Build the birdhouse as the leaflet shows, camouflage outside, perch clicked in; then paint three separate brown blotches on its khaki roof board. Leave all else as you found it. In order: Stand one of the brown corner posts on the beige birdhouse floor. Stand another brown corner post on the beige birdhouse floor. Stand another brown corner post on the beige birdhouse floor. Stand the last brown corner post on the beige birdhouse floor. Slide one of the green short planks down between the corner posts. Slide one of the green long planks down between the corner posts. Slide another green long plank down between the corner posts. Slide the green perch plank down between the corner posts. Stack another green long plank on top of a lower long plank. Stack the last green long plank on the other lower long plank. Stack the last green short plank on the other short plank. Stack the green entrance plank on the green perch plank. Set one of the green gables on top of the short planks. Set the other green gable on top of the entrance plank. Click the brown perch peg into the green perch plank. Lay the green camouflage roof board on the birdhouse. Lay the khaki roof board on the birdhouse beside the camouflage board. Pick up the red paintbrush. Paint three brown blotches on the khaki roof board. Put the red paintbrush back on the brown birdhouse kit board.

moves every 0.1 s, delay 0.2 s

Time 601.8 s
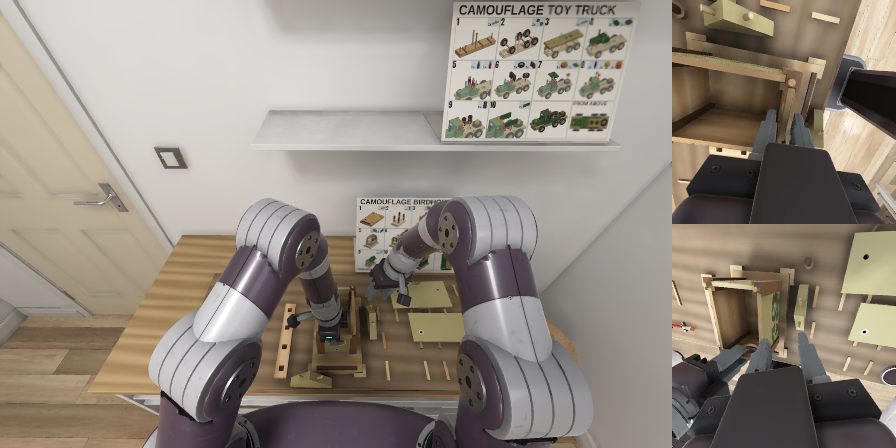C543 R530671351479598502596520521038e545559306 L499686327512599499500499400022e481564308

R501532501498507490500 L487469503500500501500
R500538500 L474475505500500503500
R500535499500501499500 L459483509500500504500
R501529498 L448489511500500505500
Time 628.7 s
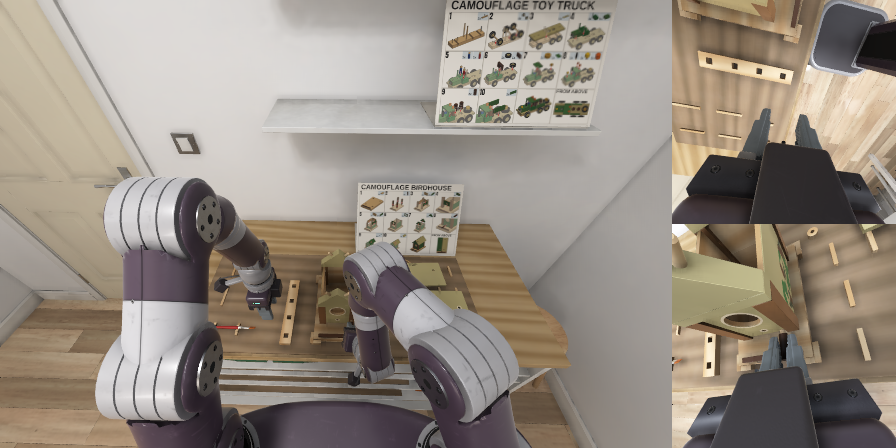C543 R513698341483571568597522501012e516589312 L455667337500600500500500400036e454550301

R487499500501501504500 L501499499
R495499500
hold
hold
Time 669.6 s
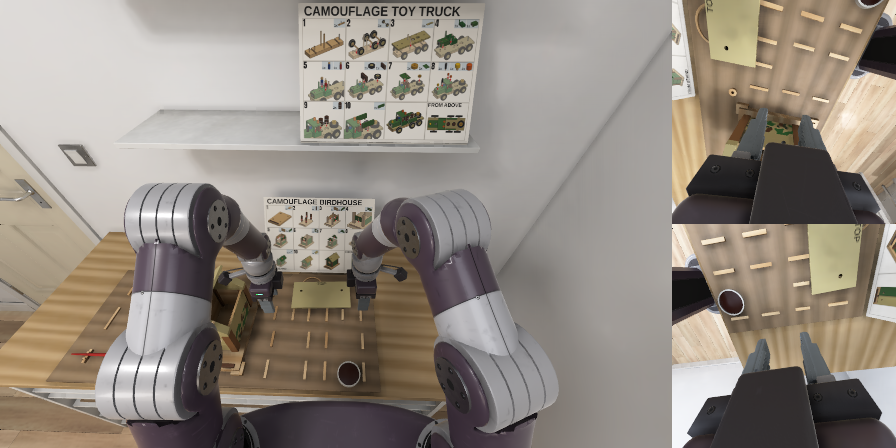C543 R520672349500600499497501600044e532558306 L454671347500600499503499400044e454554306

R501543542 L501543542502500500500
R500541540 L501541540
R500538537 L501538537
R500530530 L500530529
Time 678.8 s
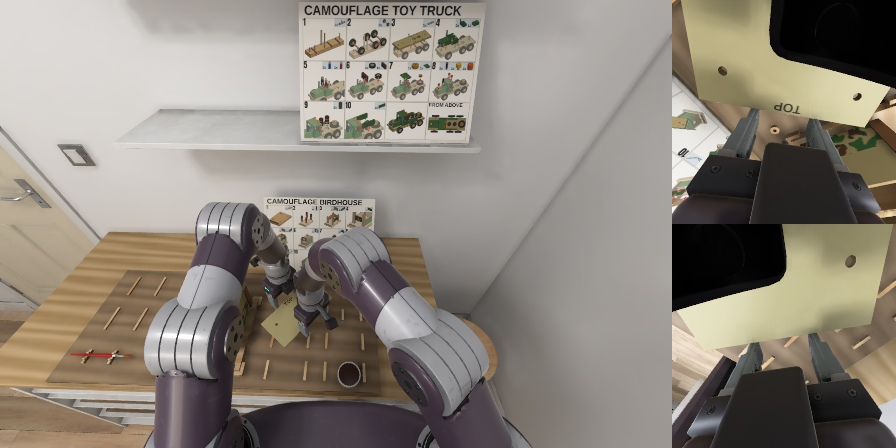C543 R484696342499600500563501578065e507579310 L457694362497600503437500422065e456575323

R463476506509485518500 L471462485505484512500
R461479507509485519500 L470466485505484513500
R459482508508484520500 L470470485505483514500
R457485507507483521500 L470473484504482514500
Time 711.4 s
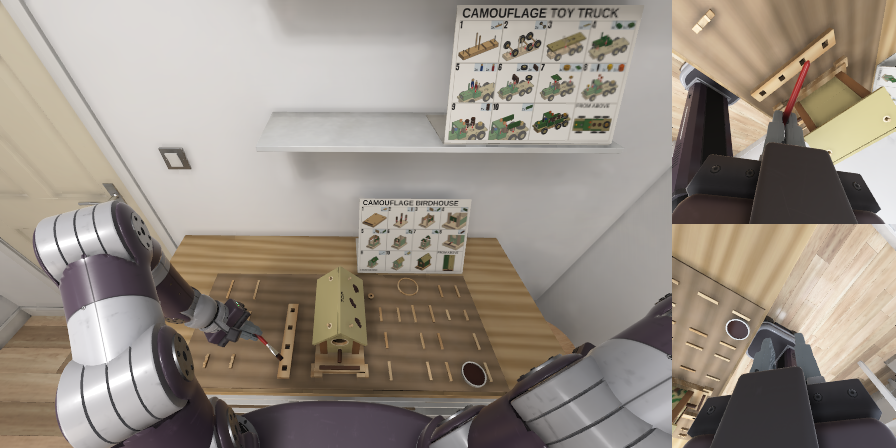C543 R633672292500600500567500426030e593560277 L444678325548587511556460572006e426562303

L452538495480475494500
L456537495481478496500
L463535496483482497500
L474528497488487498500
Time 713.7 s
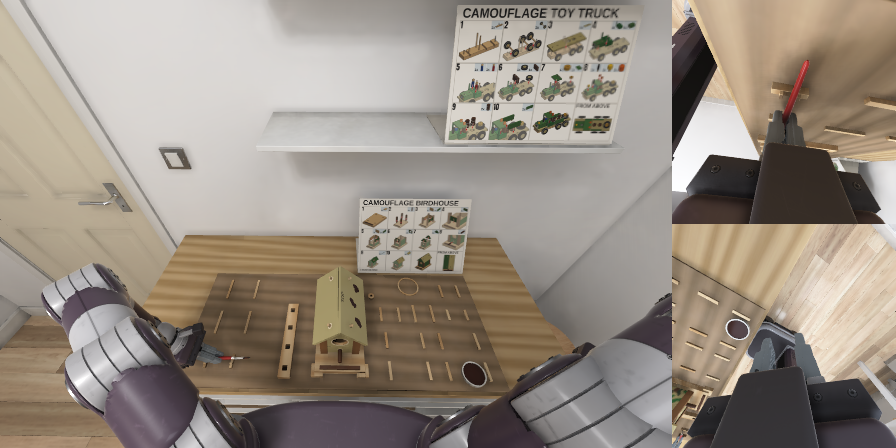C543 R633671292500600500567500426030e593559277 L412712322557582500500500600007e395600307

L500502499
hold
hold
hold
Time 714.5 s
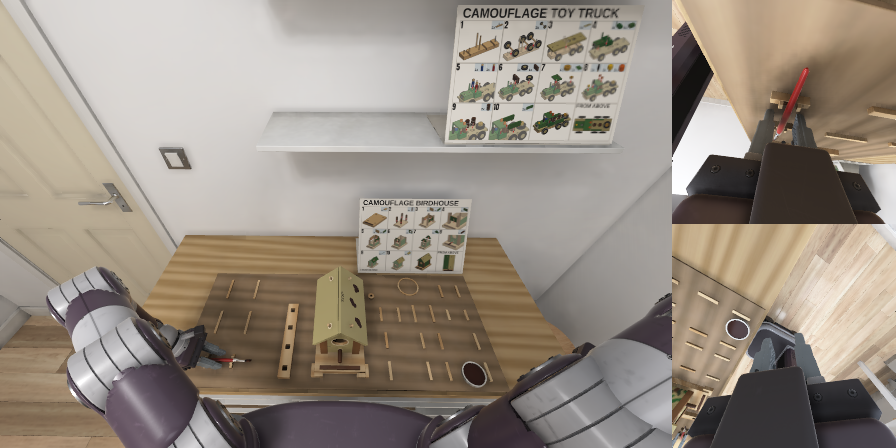C543 R633671292500600500567500426030e593559277 L412714322557582500499500600028e395601307

L500464494
L501455491
L501455490
L500462490
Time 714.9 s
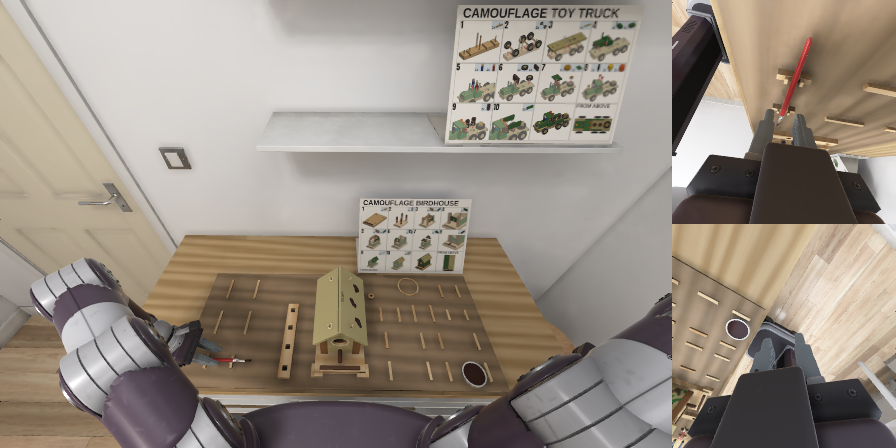C543 R634671292500600499567500426030e593559276 L412704321557582501499500600028e396592305

L500475492
L500487496
L500494498
L500498499
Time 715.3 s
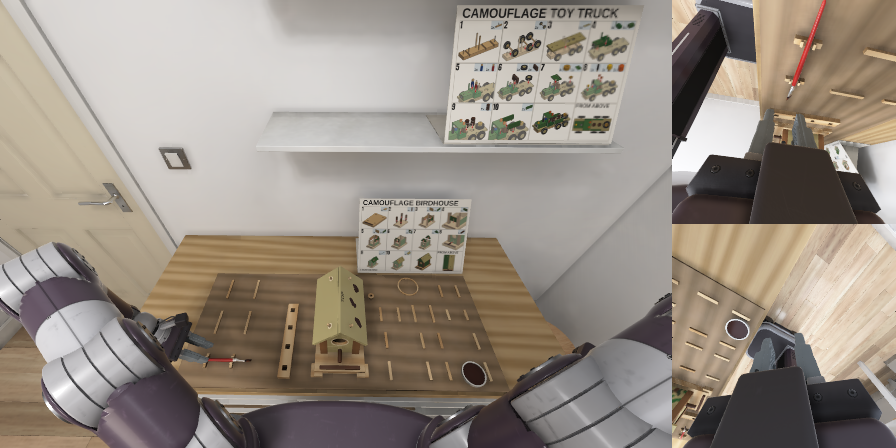C543 R633672292500600500567500426030e593559277 L412689318557582501499499600028e400577300

hold
hold
hold
hold
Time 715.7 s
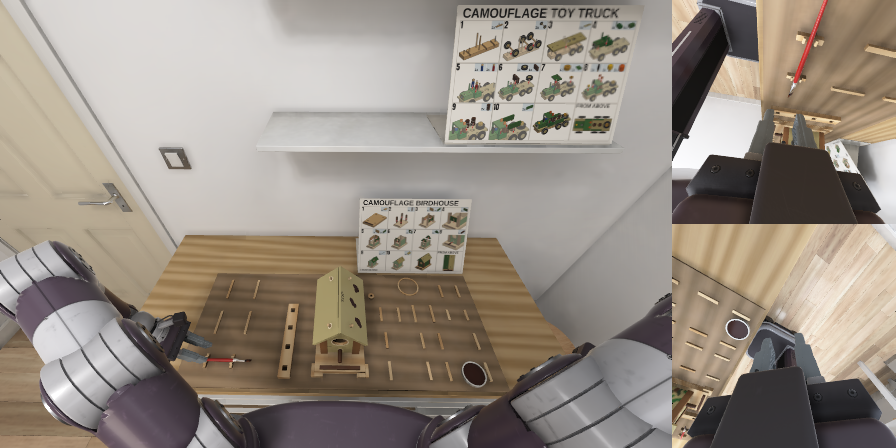C543 R633671292500600500567500426030e593559277 L412687317557582501499500600028e400577300

hold
hold
hold
hold
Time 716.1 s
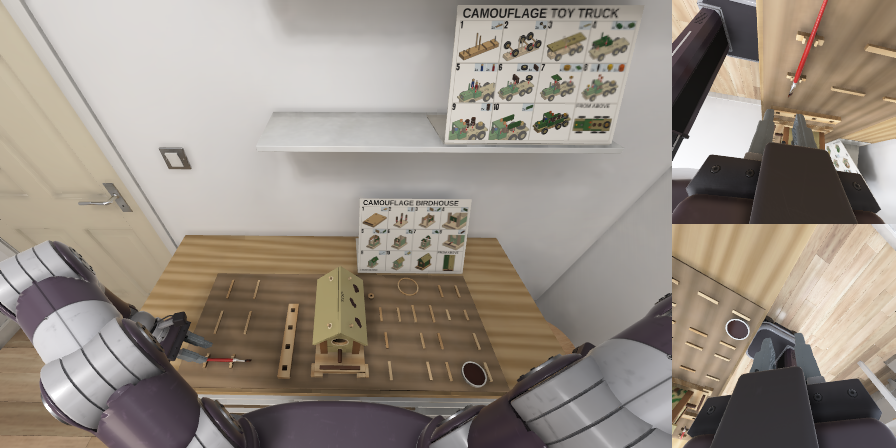C543 R633671292500600500567500426030e593559277 L412687317557582500499500600028e400577300

hold
hold
hold
hold
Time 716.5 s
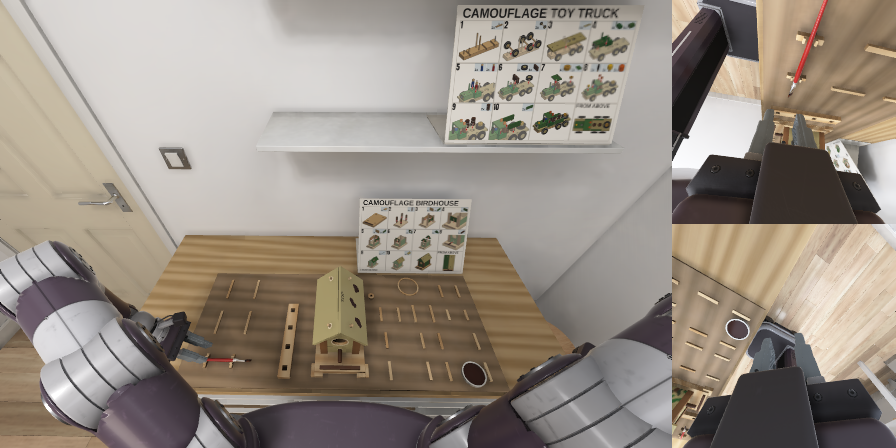C543 R633671292500600500567500426030e593559277 L412687317557582500500500600028e400577300

done
